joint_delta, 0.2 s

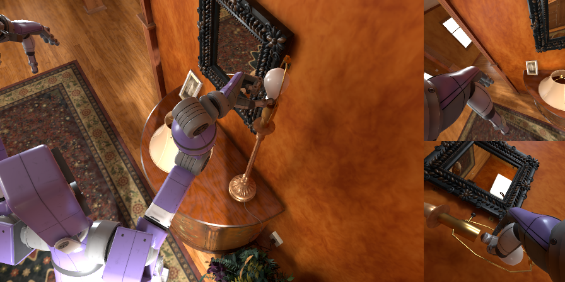R joints 110 17 3 95 -26 -107 -95, 405 -465 685, 20 -97 -16, 98 21 0, 12, tips 15 28 124, 15 67 125, 6 45 63, -10 42 56. L joints 147 25 -68 52 80 -115 27, 447 193 635, 0 0 -100, -100 0 0, 96, tips 15 12 123, 21 -106 124, 4 -106 125, -13 -107 122. Torso joints 525. Camera -82 -401 1246, 50 8 -87, 20 -98 3

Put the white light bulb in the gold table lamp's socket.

R500505504495505507498488t501513496i502486496m500500500r500499501
